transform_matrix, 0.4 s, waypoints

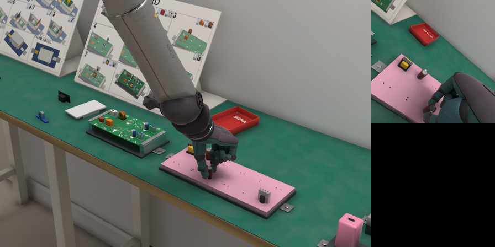R 580 126 37, 0 0 -100, 63 77 0, 5, tips 15 32 125, 15 61 127, 7 44 74, -10 40 66, -22 39 59. Camera 523 -934 726, 0 88 -48, 100 0 0
matrix: -0.773 0.634 -0.001 0.580 0.634 0.773 0.004 0.126 0.003 0.003 -1.000 0.037; gripper: 0.005; thumb: 0.015 0.032 0.125; index: 0.015 0.061 0.127; middle: 0.007 0.044 0.074; ring: -0.010 0.040 0.066; little: -0.022 0.039 0.059

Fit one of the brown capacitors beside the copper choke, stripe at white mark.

matrix: -0.773 0.634 -0.001 0.579 0.634 0.773 0.005 0.126 0.003 0.003 -1.000 0.046; gripper: 0.000; thumb: 0.016 0.036 0.124; index: 0.016 0.055 0.125; middle: 0.007 0.044 0.072; ring: -0.010 0.040 0.064; little: -0.021 0.039 0.058
